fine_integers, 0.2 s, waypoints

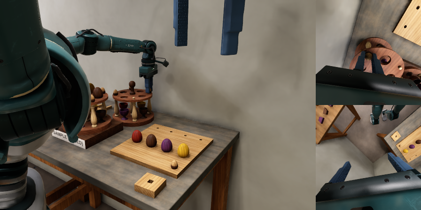R 297 -292 456, 0 0 -100, 0 100 0, 110. L 563 504 148, 0 0 -100, -77 -64 0, 20. Base. Camera 67 -613 492, 41 85 -33, 90 -44 -1
29687,-29171,45604,26,31402,14,11000,56257,50359,14794,-28434,13271,5,1983,0,0,0

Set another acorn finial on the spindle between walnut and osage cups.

29755,-29125,45586,28,31411,7,11000,56248,50389,14451,-28446,13281,55,980,-9,12,-4
